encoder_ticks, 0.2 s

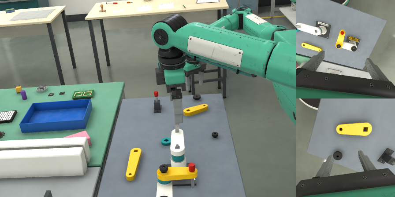R joints 104 84 -105 127 -90 87 -76, 420 -404 104, 1 1 -100, 87 49 1, 67. L joints 141 43 -121 89 -55 98 -142, 566 298 400, 0 0 -100, 0 100 0, 110. Torso joints 577. Base. Camera 630 1148 888, 1 -88 -47, -99 4 -10
3228,2999,852,3497,1028,3038,1187,67,3655,2543,670,3066,1420,3164,438,110,577,0,0,2048

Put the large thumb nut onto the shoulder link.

3199,3058,840,3474,995,3020,1056,67,3654,2542,670,3064,1420,3164,437,110,577,0,0,2048
